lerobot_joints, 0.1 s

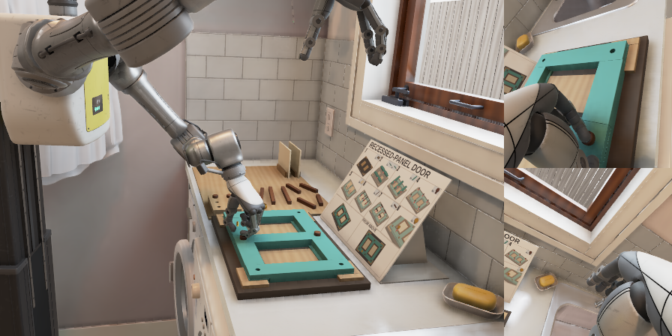R joints 79 74 -38 93 -104 95 -141, 625 -317 528, 0 0 -100, 99 -11 0, 104, tips 9 -10 133, 25 112 135, 7 113 135, -11 113 131. L joints 36 23 -66 116 24 -85 47, 475 -33 53, -15 11 -98, -79 59 19, 8, tips 16 -31 122, 20 -63 118, 7 -47 80, -11 -44 71. Torso joints 915. Base. Camera 424 -1147 560, 7 96 -28, 100 -6 5
{"right_j1.pos": 79.1, "right_j2.pos": 74.2, "right_j3.pos": -37.9, "right_j4.pos": 93.4, "right_j5.pos": -104.4, "right_j6.pos": 95.4, "right_j7.pos": -140.7, "right_grip.pos": 100, "right_thumb_x.pos": 8.8, "right_thumb_y.pos": -9.9, "right_thumb_z.pos": 133.1, "right_index_x.pos": 24.9, "right_index_y.pos": 112.2, "right_index_z.pos": 134.9, "right_middle_x.pos": 6.5, "right_middle_y.pos": 112.7, "right_middle_z.pos": 135.3, "right_ring_x.pos": -11.4, "right_ring_y.pos": 113.1, "right_ring_z.pos": 131.3, "left_j1.pos": 36.1, "left_j2.pos": 23.1, "left_j3.pos": -66.3, "left_j4.pos": 116.5, "left_j5.pos": 23.8, "left_j6.pos": -84.8, "left_j7.pos": 47.2, "left_grip.pos": 8, "left_thumb_x.pos": 16.4, "left_thumb_y.pos": -30.7, "left_thumb_z.pos": 122.0, "left_index_x.pos": 19.6, "left_index_y.pos": -63.4, "left_index_z.pos": 118.2, "left_middle_x.pos": 7.0, "left_middle_y.pos": -47.1, "left_middle_z.pos": 80.0, "left_ring_x.pos": -10.6, "left_ring_y.pos": -43.5, "left_ring_z.pos": 71.3, "t1.pos": 915.1, "forward.pos": 0.0, "left.pos": 0.0, "turn_left.pos": 0.0}

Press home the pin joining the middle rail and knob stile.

{"right_j1.pos": 79.3, "right_j2.pos": 74.0, "right_j3.pos": -38.0, "right_j4.pos": 93.0, "right_j5.pos": -104.5, "right_j6.pos": 95.5, "right_j7.pos": -140.9, "right_grip.pos": 100, "right_thumb_x.pos": 8.8, "right_thumb_y.pos": -9.9, "right_thumb_z.pos": 133.1, "right_index_x.pos": 24.9, "right_index_y.pos": 112.2, "right_index_z.pos": 134.9, "right_middle_x.pos": 6.5, "right_middle_y.pos": 112.7, "right_middle_z.pos": 135.4, "right_ring_x.pos": -11.4, "right_ring_y.pos": 113.1, "right_ring_z.pos": 131.4, "left_j1.pos": 35.9, "left_j2.pos": 23.0, "left_j3.pos": -66.9, "left_j4.pos": 115.0, "left_j5.pos": 24.2, "left_j6.pos": -84.6, "left_j7.pos": 46.8, "left_grip.pos": 16, "left_thumb_x.pos": 16.6, "left_thumb_y.pos": -30.5, "left_thumb_z.pos": 122.0, "left_index_x.pos": 15.6, "left_index_y.pos": -80.4, "left_index_z.pos": 128.2, "left_middle_x.pos": 7.0, "left_middle_y.pos": -47.2, "left_middle_z.pos": 80.3, "left_ring_x.pos": -10.6, "left_ring_y.pos": -43.5, "left_ring_z.pos": 70.9, "t1.pos": 914.0, "forward.pos": 0.0, "left.pos": 0.1, "turn_left.pos": 0.0}
